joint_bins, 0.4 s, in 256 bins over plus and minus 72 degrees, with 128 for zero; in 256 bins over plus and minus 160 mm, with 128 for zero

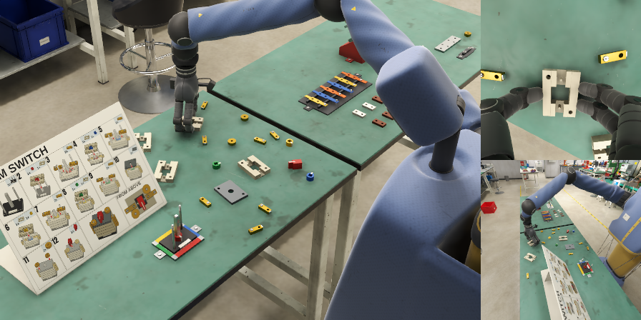R joints 111 15 -129 67 -66 31 15, 971 -151 12, 0 0 -100, -60 80 0, 52, tips 0 -39 166, 15 36 165, -15 36 165. Torso joints 560. Base. Camera -404 939 1236, 57 -54 -62, -69 -72 0

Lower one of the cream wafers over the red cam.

137 129 131 136 123 131 124 60 128 130 125 128 127 126 128 127 126 128 128 128 128
